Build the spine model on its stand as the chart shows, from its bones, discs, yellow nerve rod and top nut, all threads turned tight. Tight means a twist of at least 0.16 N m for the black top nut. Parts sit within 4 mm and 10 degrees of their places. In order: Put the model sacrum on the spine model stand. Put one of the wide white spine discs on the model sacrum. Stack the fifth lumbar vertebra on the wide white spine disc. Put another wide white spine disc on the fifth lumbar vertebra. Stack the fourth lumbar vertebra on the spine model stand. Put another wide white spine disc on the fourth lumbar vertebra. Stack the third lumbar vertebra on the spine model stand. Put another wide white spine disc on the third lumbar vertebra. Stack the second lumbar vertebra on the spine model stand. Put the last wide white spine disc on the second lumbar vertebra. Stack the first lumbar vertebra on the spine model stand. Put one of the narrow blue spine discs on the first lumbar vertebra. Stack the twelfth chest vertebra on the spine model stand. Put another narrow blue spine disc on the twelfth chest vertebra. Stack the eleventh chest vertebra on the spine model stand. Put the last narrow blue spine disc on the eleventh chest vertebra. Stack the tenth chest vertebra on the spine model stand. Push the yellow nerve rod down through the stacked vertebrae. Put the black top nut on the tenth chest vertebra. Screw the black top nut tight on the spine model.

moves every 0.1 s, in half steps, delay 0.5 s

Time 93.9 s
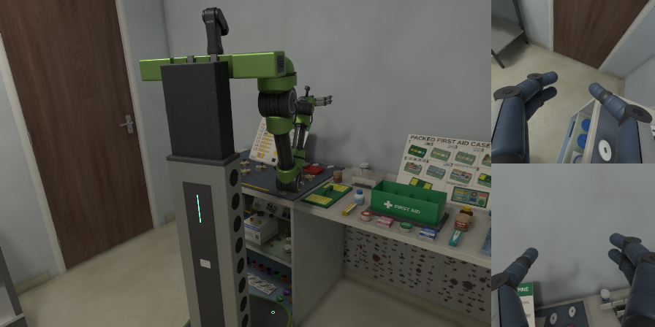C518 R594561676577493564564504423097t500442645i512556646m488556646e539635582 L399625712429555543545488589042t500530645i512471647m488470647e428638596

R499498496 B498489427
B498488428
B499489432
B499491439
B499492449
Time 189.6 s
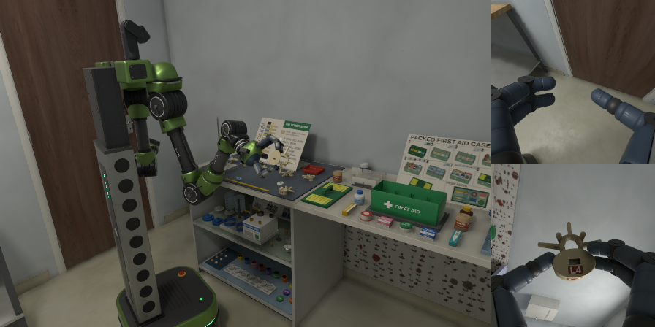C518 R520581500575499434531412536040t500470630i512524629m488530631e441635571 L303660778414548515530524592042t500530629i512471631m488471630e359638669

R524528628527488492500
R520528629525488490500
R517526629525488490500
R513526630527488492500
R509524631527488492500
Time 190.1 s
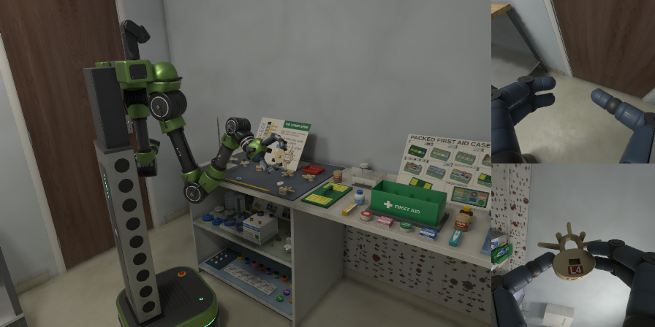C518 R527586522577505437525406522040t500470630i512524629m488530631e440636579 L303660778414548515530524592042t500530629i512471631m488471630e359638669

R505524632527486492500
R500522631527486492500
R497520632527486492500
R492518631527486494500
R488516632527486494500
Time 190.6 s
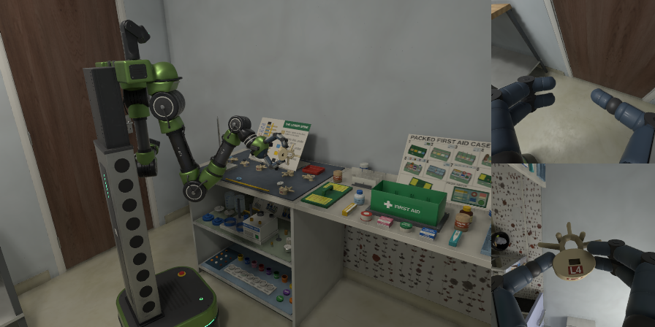C518 R532592550582511444518402506040t500470630i512524629m488530631e436637585 L303660779414548515530524592042t500530629i512471631m488471630e359638669

R484514631528486496500
R478510630530486495500
R474506631530484497500
R469502630530484497500
R467498628530484497500
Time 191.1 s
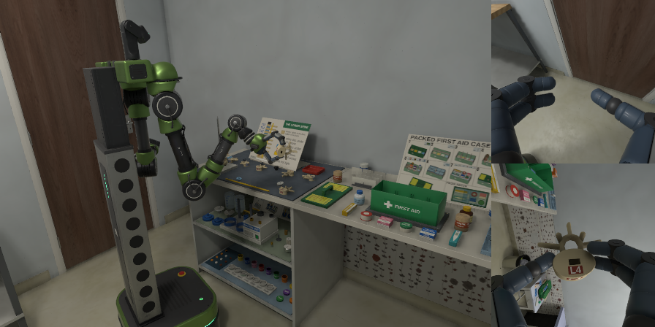C518 R533597578588516454512401488040t500470630i512524629m488530631e432637590 L303660779414548515530524592042t500530629i512471631m488471630e359638669

R465494629531484499500
R463492627531484499500
R460488626531484501500
R458486626531484501500
R456482625530484504500
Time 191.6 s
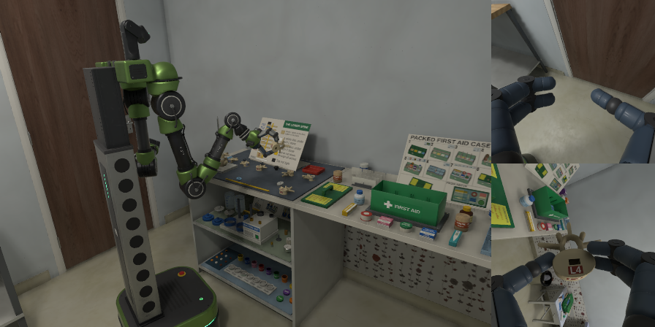C518 R529599606592521467511405470040t500470630i512524629m488530631e431637594 L303660779414548515530524592042t500530629i512471631m488471630e359638669

R454480625530484504500
R454478623530484506500
R451478622528484506500
R451476622528482508500
R449476620526484508500
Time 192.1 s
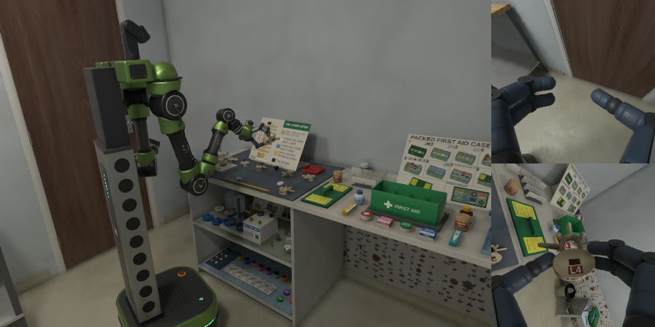C518 R521598633595527482515414451040t500470630i512524629m488530631e432637600 L303660779414548515530524592042t500530629i512471631m488471630e359638669

R449476620525484509500
R446474618525484511500
R445476619523484511500
R442476617523484513500
R440476616521484514500
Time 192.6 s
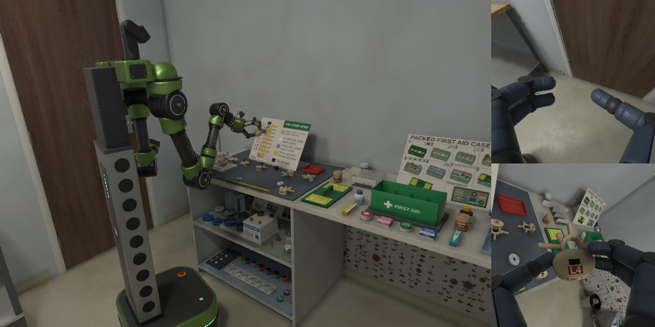C518 R512594660595532498524426437040t500470630i512524629m488530631e434634610 L303661779414548515530524592042t500530629i512471631m488471630e359638669

R439474614521486514500
R435476613520486514500
R433476611518486515500
R428476610518486516500
R425476607516486517500
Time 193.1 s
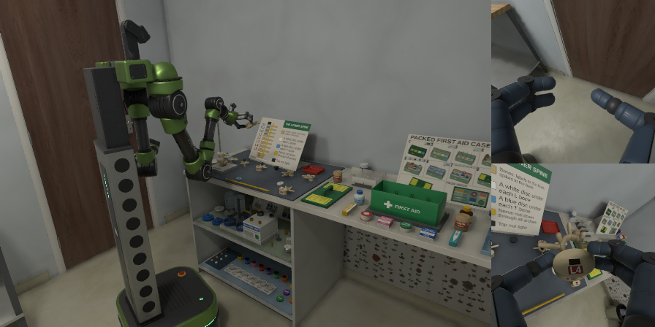C518 R502590684592537513535439429040t500470630i512524629m488530631e435630623 L303661779414548515530524592042t500530629i512471631m488471630e359638669

R423476603516486517500
R420478602514486517500
R416478601515486519500
R413480597515486519500
R408482594513486522500
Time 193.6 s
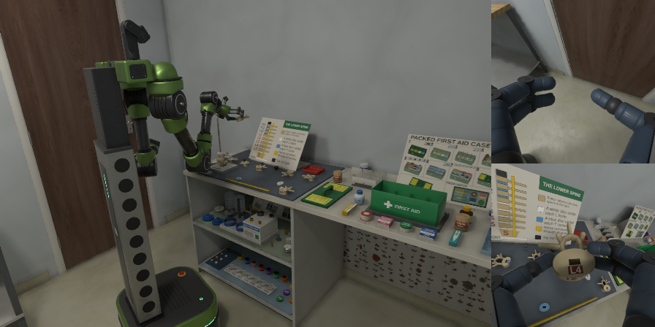C518 R488585711585544528548455425040t500470630i512524629m488530631e433623636 L303661779414548515530524592042t500530629i512471631m488471630e359638669

R409488588513486520500
R418496576510488518500
R433506558507490515500
R456510534
R475512518503496505500
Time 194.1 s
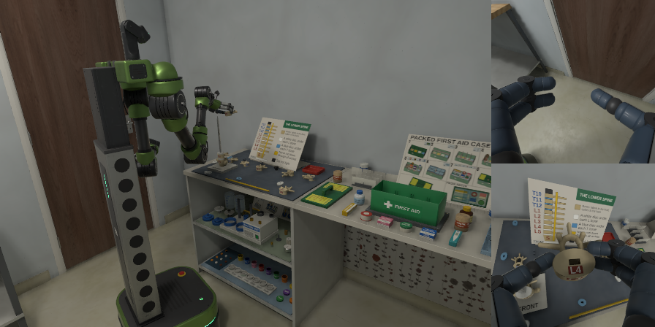C518 R473581732577551539559468426040t500470630i512524629m488530631e429616647 L303661779414548515530524592042t500530629i512471631m488471630e359638669

R491510504
hold
hold
hold
hold
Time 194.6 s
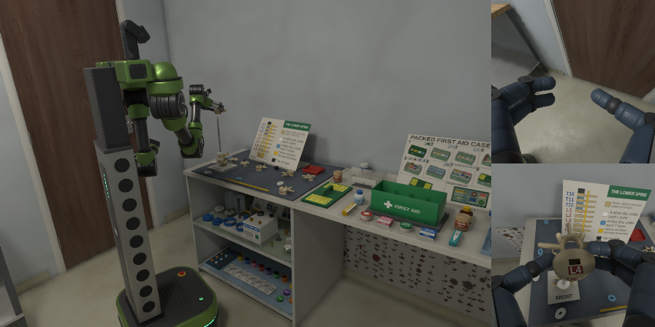C518 R456581749566557549568482429040t500470630i512524629m488530631e424611653 L303661779414548515530524592042t500530629i512471631m488471630e359638669

hold
hold
R501496494
R500496492
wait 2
R499498496
hold
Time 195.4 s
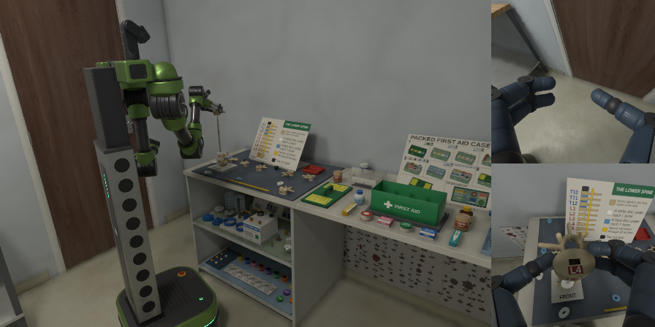C518 R454583751565557550569483430040t500470630i512524629m488530631e424611653 L303661779414548515530524592042t500530629i512471631m488471630e359638669

hold
R500500498
R502502500503498497500
R504506499505498497500
R504508499
R502508498
R500508498
R499510496
